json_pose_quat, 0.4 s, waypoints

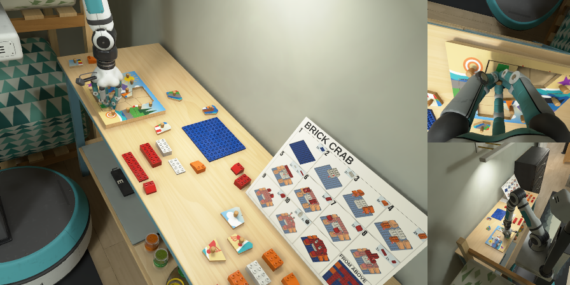R 411 -104 39, 0 -1 -100, 68 73 -1, 8, tips 0 -9 148, 10 -2 147, 7 11 147, -8 12 148, -12 -3 147. Base. Camera 71 -1067 792, 51 55 -67, 81 -56 16
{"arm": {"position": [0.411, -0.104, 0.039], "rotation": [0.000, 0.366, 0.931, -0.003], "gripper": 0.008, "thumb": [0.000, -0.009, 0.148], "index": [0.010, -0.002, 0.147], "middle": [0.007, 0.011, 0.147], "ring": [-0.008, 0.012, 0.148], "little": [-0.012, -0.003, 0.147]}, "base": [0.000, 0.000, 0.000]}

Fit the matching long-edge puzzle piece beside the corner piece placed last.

{"arm": {"position": [0.409, -0.106, 0.038], "rotation": [0.001, 0.365, 0.931, -0.006], "gripper": 0.000, "thumb": [0.000, 0.000, 0.143], "index": [-0.003, 0.001, 0.140], "middle": [-0.001, 0.000, 0.139], "ring": [0.002, 0.001, 0.140], "little": [-0.001, 0.000, 0.140]}}
